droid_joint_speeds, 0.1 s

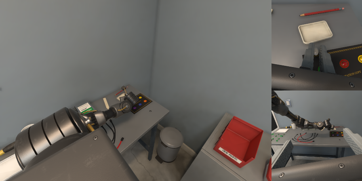R joints 57 44 -40 105 -52 43 -125, 482 -114 413, -20 98 -7, 97 21 15, 110. L joints 10 42 -11 80 24 -72 -122, 503 696 50, 25 73 -63, 95 -32 0, 12. Torso joints 850. Camera 105 67 709, 50 61 -61, 78 -63 0

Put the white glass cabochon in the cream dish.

[0.00, 0.00, 0.00, 0.00, 0.00, 0.00, 0.00, 0.00, 0.33, -0.02, 0.18, -0.67, -0.31, 0.35, 0.03, 0.90, 0.000]
